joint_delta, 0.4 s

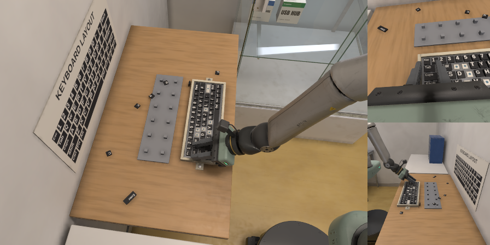R joints 59 39 25 129 142 32 -4, 526 -232 882, 80 0 -60, 0 -100 0, 30. Torso joints 521. Base. Camera 514 108 1652, 7 -49 -87, -99 -13 -1

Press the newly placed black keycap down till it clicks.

R503494503500495495507470 B500500500
